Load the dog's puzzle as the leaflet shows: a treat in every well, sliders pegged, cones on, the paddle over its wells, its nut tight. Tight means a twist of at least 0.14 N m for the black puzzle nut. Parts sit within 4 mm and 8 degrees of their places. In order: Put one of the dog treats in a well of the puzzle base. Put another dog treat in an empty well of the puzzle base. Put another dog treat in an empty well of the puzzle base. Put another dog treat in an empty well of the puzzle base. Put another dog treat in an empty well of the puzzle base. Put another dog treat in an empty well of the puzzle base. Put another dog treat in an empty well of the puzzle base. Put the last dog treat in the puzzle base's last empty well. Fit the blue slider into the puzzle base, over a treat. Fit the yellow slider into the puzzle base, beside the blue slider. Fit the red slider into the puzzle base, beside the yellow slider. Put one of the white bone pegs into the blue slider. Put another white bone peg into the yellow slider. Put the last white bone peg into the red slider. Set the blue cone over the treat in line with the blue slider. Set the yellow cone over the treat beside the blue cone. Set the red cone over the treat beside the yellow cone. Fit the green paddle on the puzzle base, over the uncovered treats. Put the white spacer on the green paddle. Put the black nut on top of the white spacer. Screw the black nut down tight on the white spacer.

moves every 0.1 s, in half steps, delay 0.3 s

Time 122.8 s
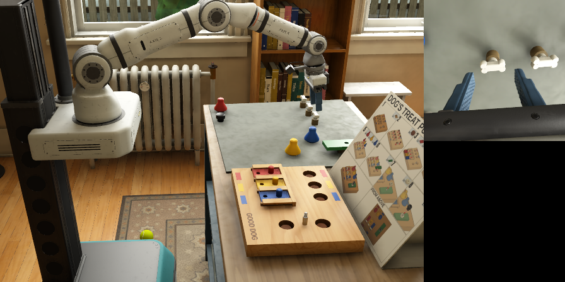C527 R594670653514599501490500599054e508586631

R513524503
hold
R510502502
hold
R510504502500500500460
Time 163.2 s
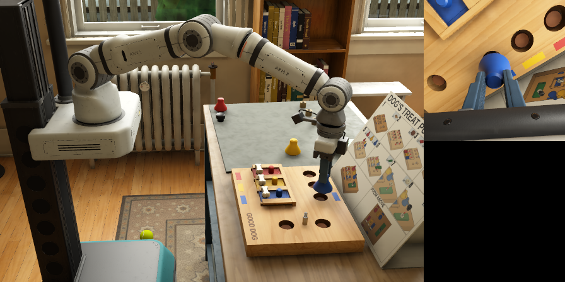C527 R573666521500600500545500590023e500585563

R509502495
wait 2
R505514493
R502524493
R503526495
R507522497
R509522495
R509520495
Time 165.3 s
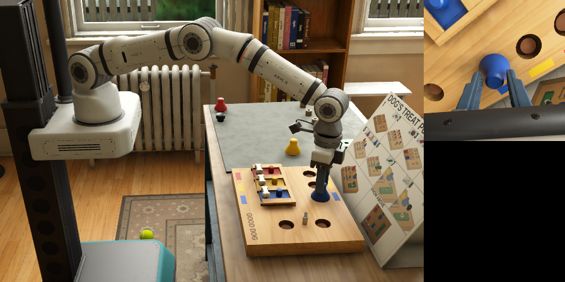C527 R572672521500600500545500590033e501587562

R496488601500484503500
R495504609500484500500
R495512612500484500500
R495512612501482502500
R495514612501482502500
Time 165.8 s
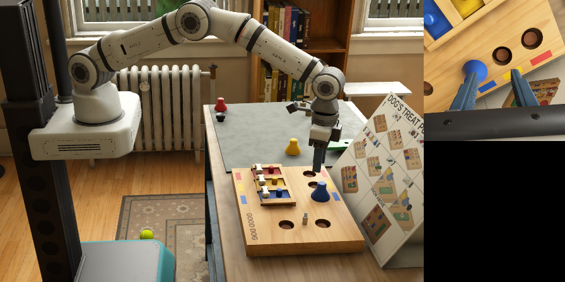C527 R571663535500600500538500593044e499574570

R497514611501484502500
R495512612500484500500
R496512613500482500500
R495512612501482502500
R497512605503484500500
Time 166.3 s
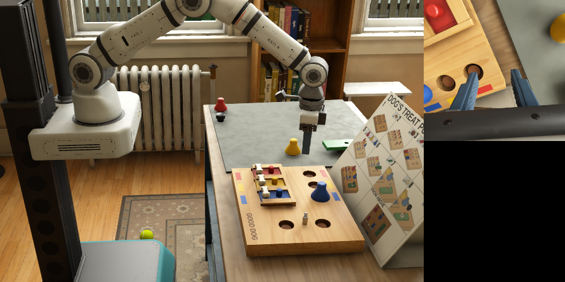C527 R568665562500600499524501597044e498564586

R498512584503488500500
R499508560500490500500
R504504530
hold
R506504501
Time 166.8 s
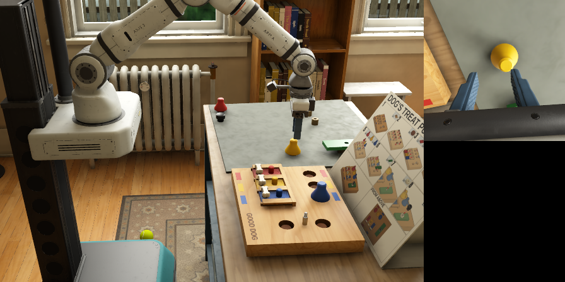C527 R566668591500600500509500600044e497560600

hold
hold
hold
R507502499
hold
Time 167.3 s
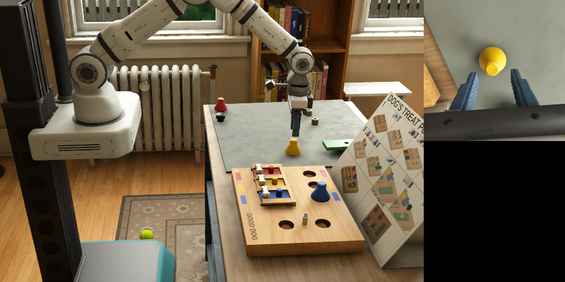C527 R566669597500600499506501600044e497560602

R507502499
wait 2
R505522496
R502540493
R503550495
R505542496
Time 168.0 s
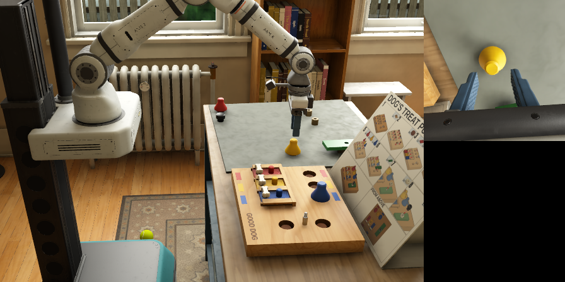C527 R566668597500600500506500600044e497560602

R504526499
hold
R506504501
hold
R507502499501500502460
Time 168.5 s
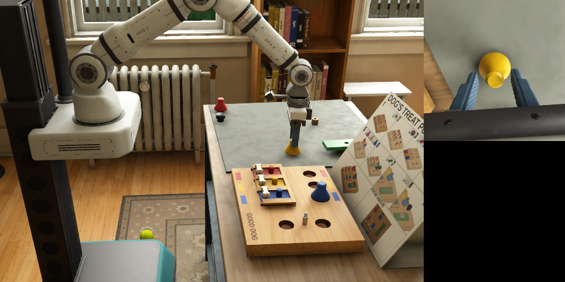C527 R566678596500600500506500600044e501565601

R506502501501500502460
R504504499500500500460
R504504499500500500466
hold
hold
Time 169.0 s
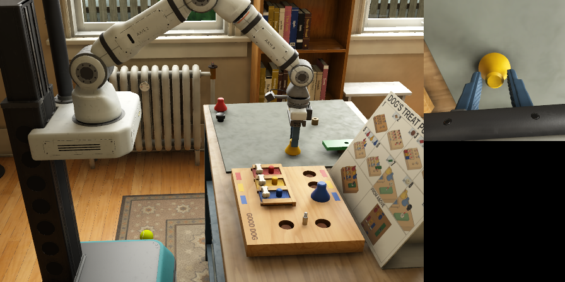C527 R566678596500600500506500600030e501565601

hold
R506502501
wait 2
R506480498
R507456489500502500500
R510438464500506500500
R511440437500512500500
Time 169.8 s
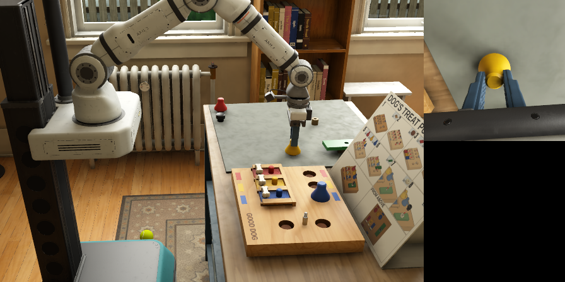C527 R566678596500600500506500600023e501565601

R515462411500518500500
R517488397500520500500
R517504391498520501500
R518506388498520501500
R516506389500520500500
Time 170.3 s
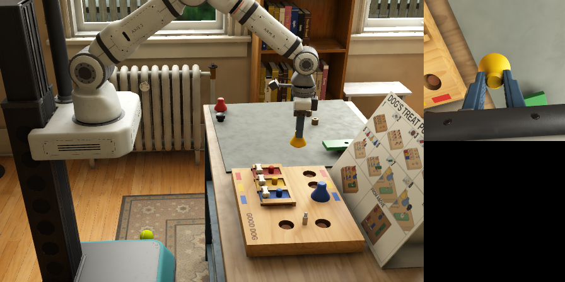C527 R567664581500600500516500599023e496560595

R516506389500522500500
R517508391500522500500
R518508395500520500500
R516506415499514498500
R513504440497510500500
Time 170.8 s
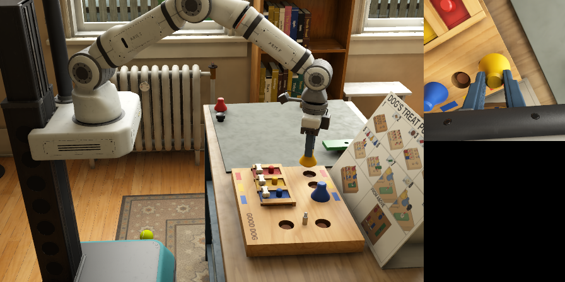C527 R569665552500600500535500594023e498567580

R509502470
R508504488500502500500
hold
hold
R509514498
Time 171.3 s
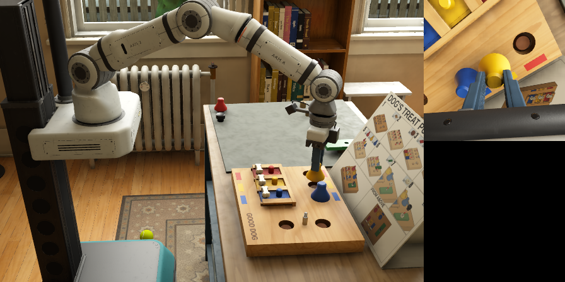C527 R571666536500600500544500590023e499575571

R509524498
R509528498
R507522497
R506520498
R506518498
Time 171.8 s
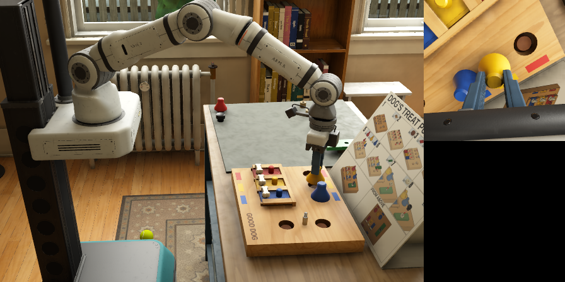C527 R571669536500600500544500590023e500576570

R506512498
R507506497
hold
hold
R507506497500500500510
hold
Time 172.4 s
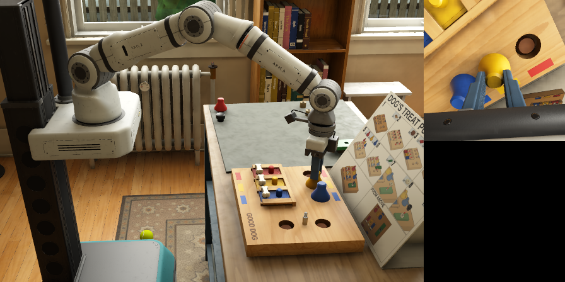C527 R571672536500600500544500590023e501578570

hold
hold
hold
hold
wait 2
R507478499500500500511
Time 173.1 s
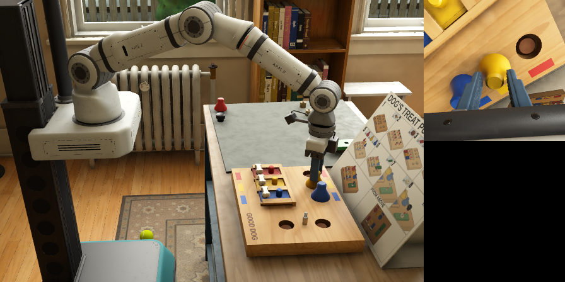C527 R571673536500600500544500590033e501579570

R505454506500498500500
R492448535500492500500
R474462567501484502500
R465480590501480502500
R461498598500478500500
R460508604498478501500
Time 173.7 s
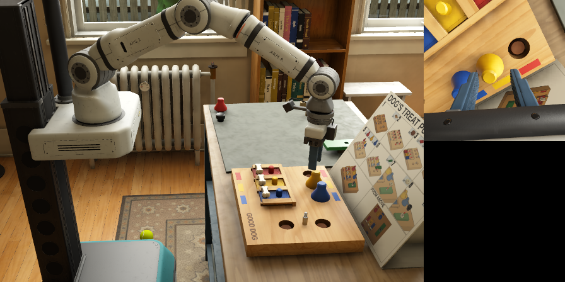C527 R569664541501600500541500591044e498572572

R460508604500478503500
R459506602501478502500
R461506601501476502500
R460506604501476502500
R460508604501478502500
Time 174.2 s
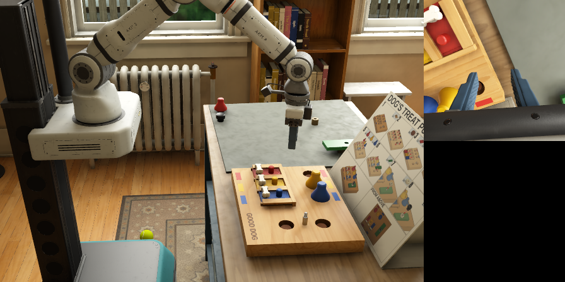C527 R558663568500600499522501598044e492556586

R459508602501478502500
R459506602500478500500
R460506604502478499500
R459506602501476502500
R459508602501476502500
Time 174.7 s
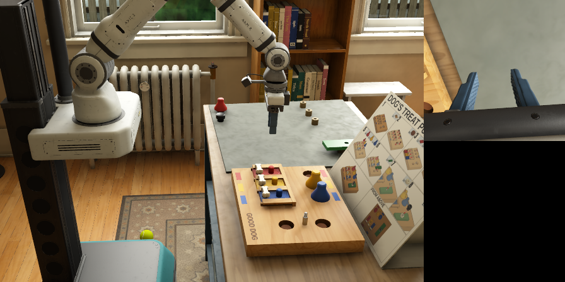C527 R546664596500600499501501600044e486547600

R460508604501478502500
R459506605501478502500
R459506605501478502500
R460508604501478502500
R460508604502478499500
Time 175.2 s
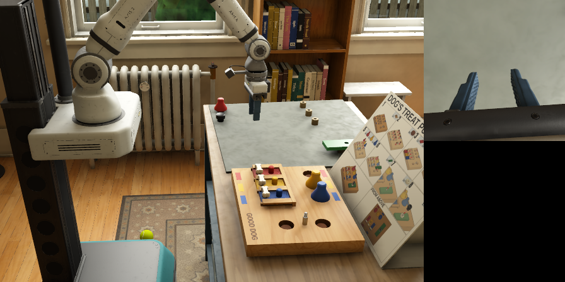C527 R535666623500600499480501598044e480542614

R460506604502476499500
R458506604501476502500
R459508605501478502500
R459508605501478502500
R458506604500478500500
